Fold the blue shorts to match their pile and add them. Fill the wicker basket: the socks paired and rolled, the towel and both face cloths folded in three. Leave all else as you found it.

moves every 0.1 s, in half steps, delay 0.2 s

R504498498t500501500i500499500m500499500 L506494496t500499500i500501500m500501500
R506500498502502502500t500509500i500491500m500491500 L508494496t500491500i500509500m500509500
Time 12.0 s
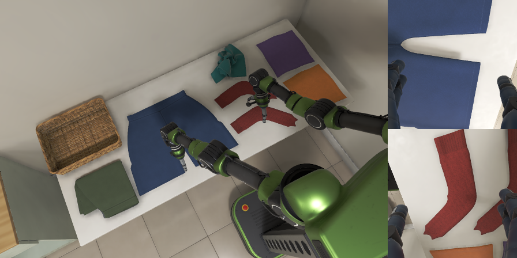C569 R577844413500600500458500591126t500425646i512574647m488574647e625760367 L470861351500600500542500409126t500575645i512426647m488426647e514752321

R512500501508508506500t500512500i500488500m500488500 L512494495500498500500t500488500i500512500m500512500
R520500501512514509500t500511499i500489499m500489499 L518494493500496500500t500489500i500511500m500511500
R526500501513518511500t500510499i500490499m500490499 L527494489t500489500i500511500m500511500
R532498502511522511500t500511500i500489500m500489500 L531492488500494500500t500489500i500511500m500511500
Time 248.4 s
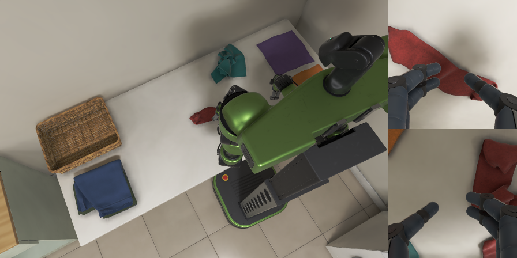C569 R607861447500600500487500401039t500472645i512527647m488527647e642789354 L530861410495599509417501444034t500526645i512475647m488475646e532791333

L579506476513482481500
L577510476511480483500
L577514478507478482500
L577518478503476484500
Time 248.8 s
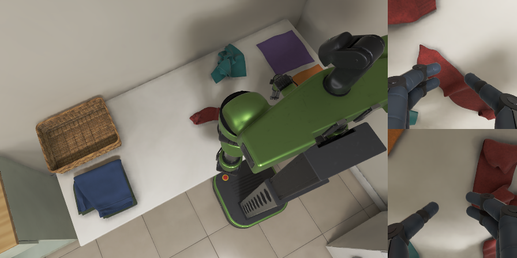C569 R607861448500600500487500401039t500472645i512527647m488527647e642789354 L545861406505598519425516436034t500526645i512475647m488475646e530791325

L577524480499474486500
L577526482495474490500
L575528484488476493500
L569528486486480497500
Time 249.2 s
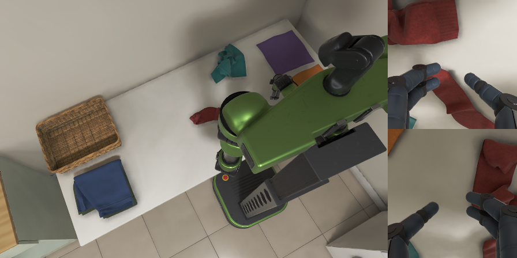C569 R607861448500600500487500401039t500472645i512527647m488527647e642789354 L558865403510597522437523426034t500526645i512475647m488475646e529791325

L561528487484482501500
L551524489484486503500
L540520492486490503500
L530514494490492501500
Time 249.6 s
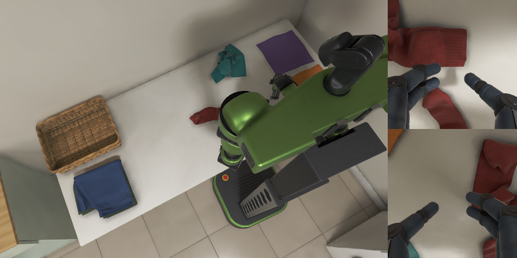C569 R607861448500600500487500401039t500472645i512527647m488527647e642789354 L570870400508598516448517417034t500526645i512475647m488475646e533791332

L518508495494496502500
L508504496
L502500498498500500500
L500500498
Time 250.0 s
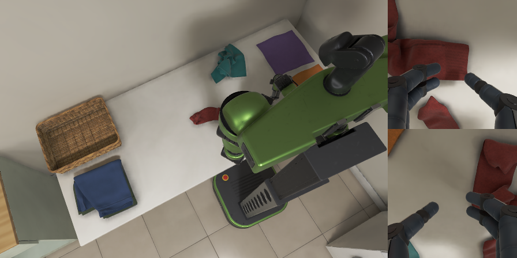C569 R607861448500600500487500401039t500472645i512527647m488527647e642789354 L575873399505599510451511414034t500526645i512475647m488475646e537791338

hold
hold
hold
L500510494502500498500
L503522490
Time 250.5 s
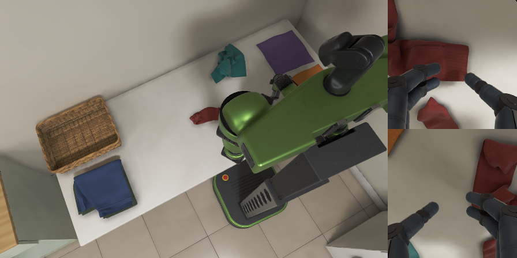C569 R607861448500600500487500401039t500472645i512527647m488527647e642789354 L575873399506599509451511413034t500526645i512475647m488475646e537791339

L503534486498500502500
L503538488492500506500
L500538492490500505500
L498534496
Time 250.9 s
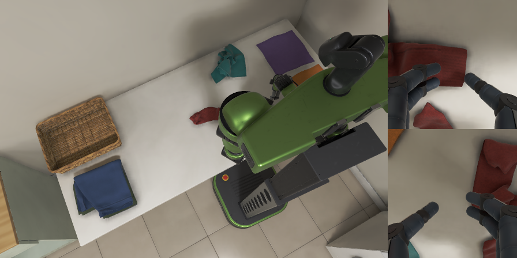C569 R607861448500600500487500401039t500472645i512527647m488527647e642789354 L576877398505599509451510413034t500526645i512475647m488475646e537791339

L498522498496500502500
hold
hold
hold
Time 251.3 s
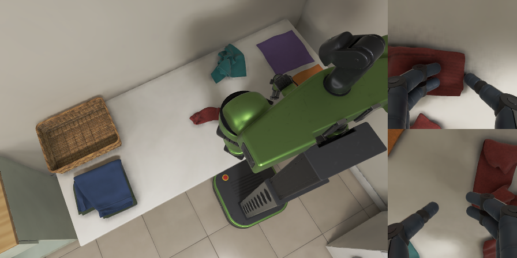C569 R607861448500600500487500401039t500472645i512527647m488527647e642789354 L576882397503600504451505413034t500526645i512475647m488475646e540790344

L500504500502500500500t500497501i500505500m500503501
L502504502m500504501
L504504504t500496501i500505500m500505500
L504506506t500495500i500505500m500506500
L504506506t500495500i500505500m500506500
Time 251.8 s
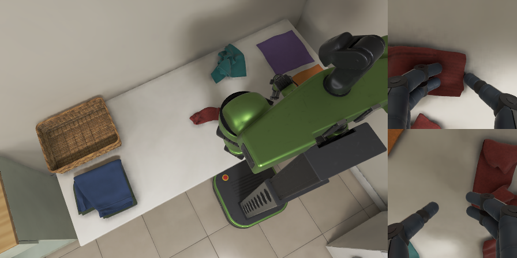C569 R607861448500600500487500401039t500472645i512527647m488527647e642789354 L576882397502600504451505413031t500525646i512478647m488476647e541790344

L504506506t500494500i500505500m500506500
L504506506i500505500m500506500
Lt500495500i500505500m500506500
L502504502t500495500i500505500m500506500
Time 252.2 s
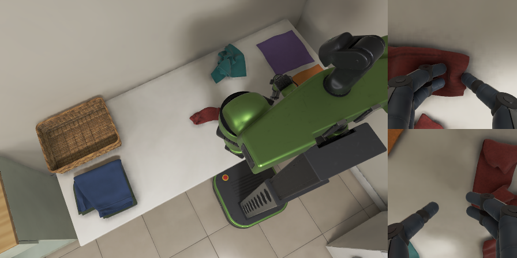C569 R607861448500600500487500401039t500472645i512527647m488527647e642789354 L577882398502600504451505413020t500521645i512484647m488483647e542789346

Lt500495500i500505500m500506500
Lt500495500i500505500m500505500
L498504498t500495500i500505500m500505500
Lt500495500i500505500m500505500
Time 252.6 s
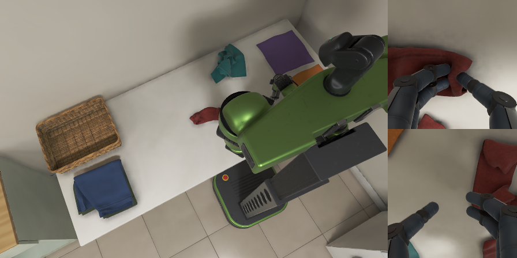C569 R607861448500600500487500401039t500472645i512527647m488527647e642789354 L577882399503600505451505413008t500515645i512489647m488490647e542789346

Lt500495500i500505500m500505500
Lt500495500i500505500m500505500
Lt500494500i500505500m500505500
Lt500498499i500502499m500502499
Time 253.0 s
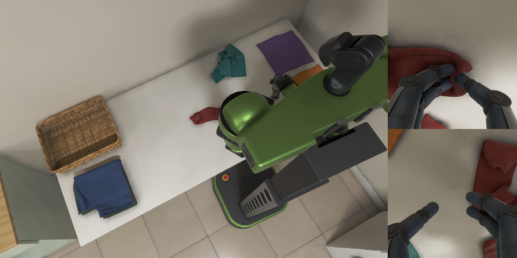C569 R607861448500600500487500401039t500472645i512527647m488527647e642789354 L577882400503600505451506413000t500510646i512494647m488495647e542789346

Lt500485493i500512495m500512495
Lt500474485i500521489m500521489
Lt500467478i500527484m500527484
Lt500468479i500526485
hold
L496496498502502498500
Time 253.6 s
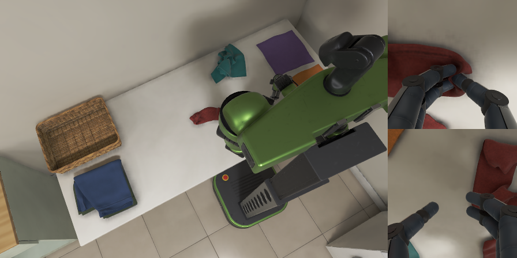C569 R607861448500600500487500401039t500472645i512527647m488527647e642789354 L577882400503600505451506413000t500507645i512497646m488497646e542789346

L496486502506506498500
L494472506510508497500
L494458508512512495500m500525485
L491446510517514491500
L491436514521518489500
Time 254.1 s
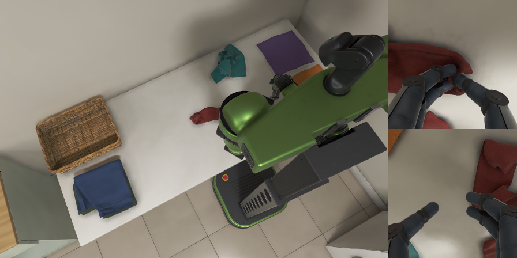C569 R607861448500600500487500401039t500472645i512527647m488527647e642789354 L577880400504600508449509415000t500507645i512497646m488497646e541790344

L489426517525520489500
L487418519527524489500
L487414519528528494500
L487410521530530498500
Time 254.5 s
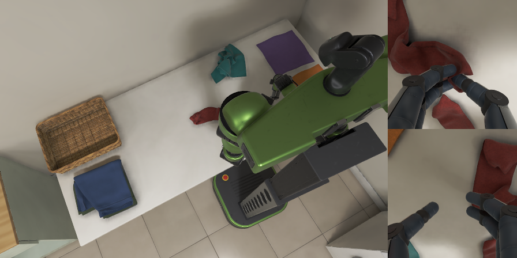C569 R607861448500600500487500401039t500472645i512527647m488527647e642789354 L575869403511598518441521422000t500507645i512497646m488497646e535791335

L489410521530532502500
L489410521528532506500
L489410521526534507500
L489410523524532507500
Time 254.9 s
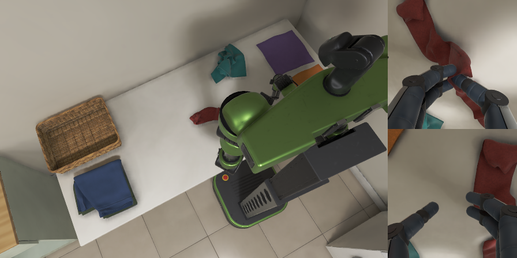C569 R607861448500600500487500401039t500472645i512527647m488527647e642789354 L573853408519593532429536439000t500507645i512497646m488497646e530791327

L487410523522532507500
L487410525522530509500
L487410525520530509500
L489410525519528511500
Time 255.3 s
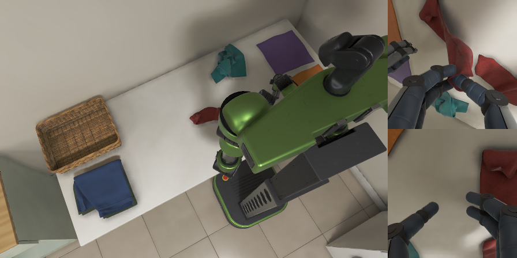C569 R607861448500600500487500401039t500472645i512527647m488527647e642789354 L571837412523588541417540460000t500507645i512497646m488497646e528791324

L488410527519528515500
L488410527521526521500
L488410527521526527500
L489408525520524529500
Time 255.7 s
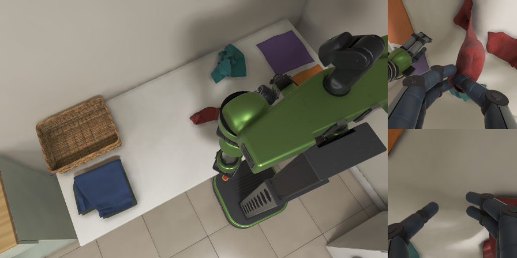C569 R607861448500600500487500401039t500472645i512527647m488527647e642789354 L569821417525585547409537480000t500507645i512497646m488497646e528791324

L488408527518522531500
L488410527514520533500
L488412531512518533500
L488414533508516533500
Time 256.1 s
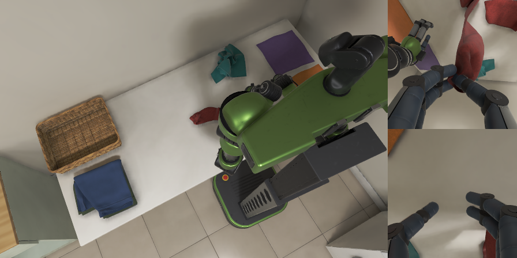C569 R607861448500600500487500401039t500472645i512527647m488527647e642789354 L567805422518582554403523499000t500507645i512497646m488497646e530791328

L486418539506512528500
L484426541505506526500
L482436543503502522500
L482444543503498518500
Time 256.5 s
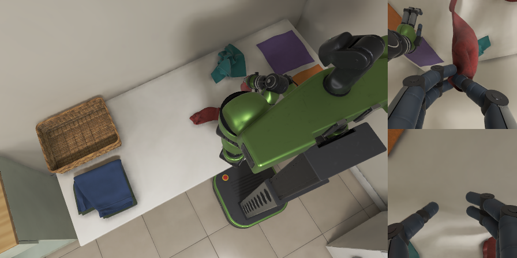C569 R607861448500600500487500401039t500472645i512527647m488527647e642789354 L564789429508582557401503510000t500507645i512497646m488497646e536791337

L482454539501498514500
L484462533499498512500
L489472525500498508500
L491478520500496506500
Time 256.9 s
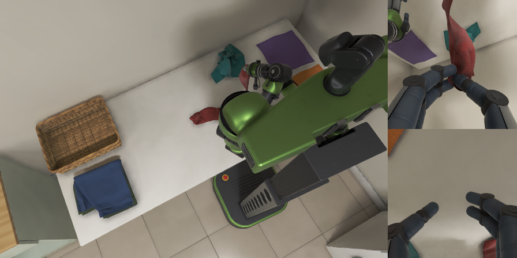C569 R607861448500600500487500401039t500472645i512527647m488527647e642789354 L561779437498582557401491510000t500507645i512497646m488497646e543789347

L495488510
hold
L498498498
hold
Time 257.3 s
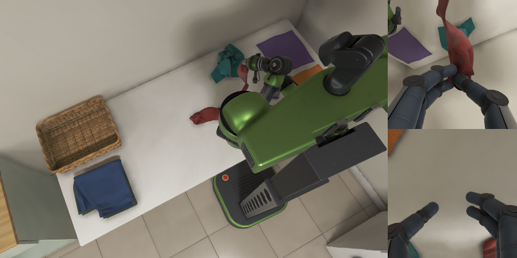C569 R607861448500600500487500401039t500472645i512527647m488527647e642789354 L559775441494582557401487508000t500507645i512497646m488497646e545787352

hold
hold
hold
hold
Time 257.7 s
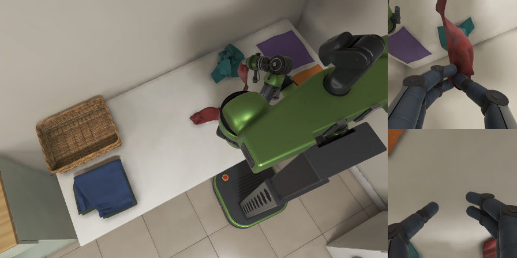C569 R607861448500600500487500401039t500472645i512527647m488527647e642789354 L559775441494582557401487508000t500507645i512497646m488497646e545787352

L498498496
hold
hold
hold
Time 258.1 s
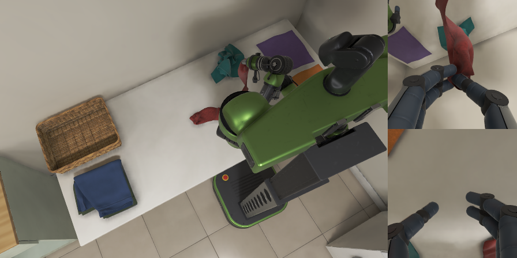C569 R607861448500600500487500401039t500472645i512527647m488527647e642789354 L559775441494582557401487508000t500507645i512497646m488497646e545787352

hold
L500500496
hold
hold
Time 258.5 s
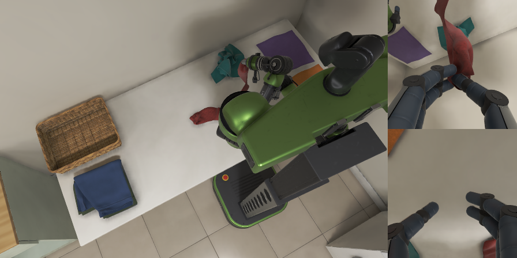C569 R607861448500600500487500401039t500472645i512527647m488527647e642789354 L559775441494582557401487508000t500507645i512497646m488497646e545787352

hold
hold
hold
hold
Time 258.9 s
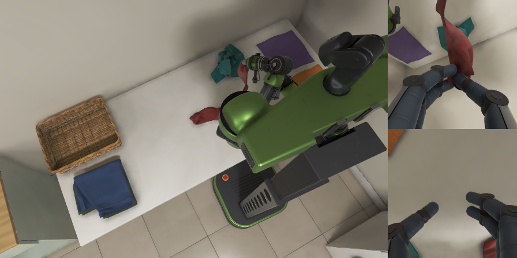C569 R607861448500600500487500401039t500472645i512527647m488527647e642789354 L559775441494582557401487508000t500507645i512497646m488497646e545788352

hold
hold
hold
hold
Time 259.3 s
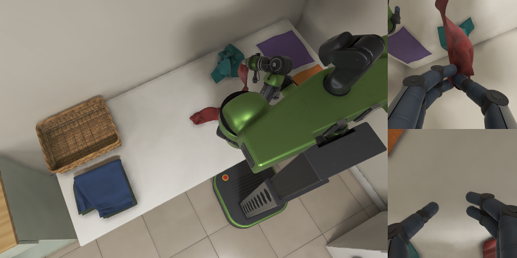C569 R607861448500600500487500401039t500472645i512527647m488527647e642789354 L559775441494582557401487508000t500507645i512497646m488497646e545788352

hold
hold
hold
hold
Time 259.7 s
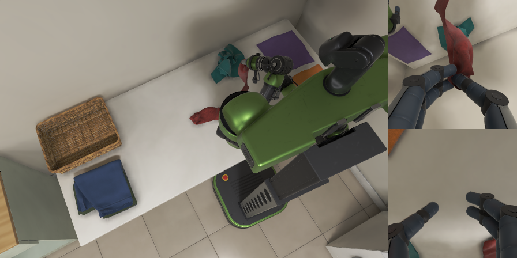C569 R607861448500600500487500401039t500472645i512527647m488527647e642789354 L559775441494582557401487508000t500507645i512497646m488497646e545788352

hold
hold
hold
hold
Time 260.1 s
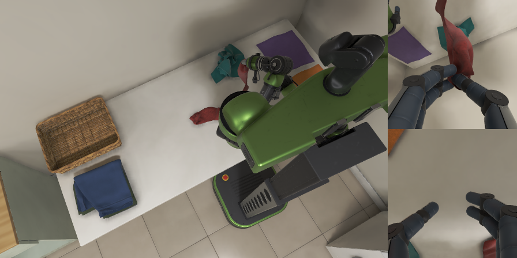C569 R607861448500600500487500401039t500472645i512527647m488527647e642789354 L559775441494582557401487508000t500507645i512497646m488497646e545788352

hold
hold
hold
hold
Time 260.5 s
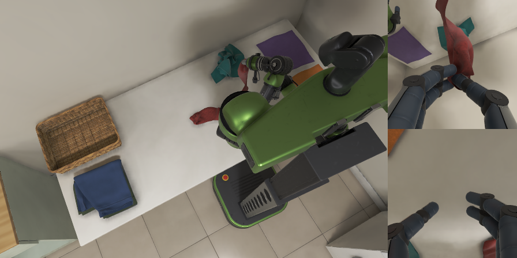C569 R607861448500600500487500401039t500472645i512527647m488527647e642789354 L559775441494582557401487508000t500507645i512497646m488497646e545788352

hold
hold
hold
hold
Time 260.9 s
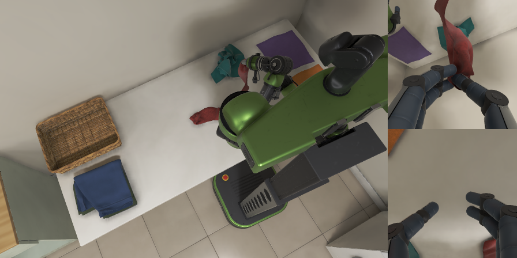C569 R607861448500600500487500401039t500472645i512527647m488527647e642789354 L559775441494582557401487508000t500507645i512497646m488497646e545788352

hold
hold
hold
hold
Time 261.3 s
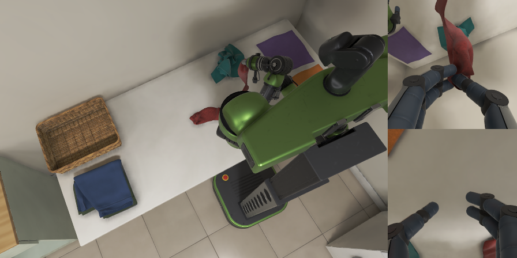C569 R607861448500600500487500401039t500472645i512527647m488527647e642789354 L559775441494582557401487508000t500507645i512497646m488497646e545788352

hold
hold
hold
hold
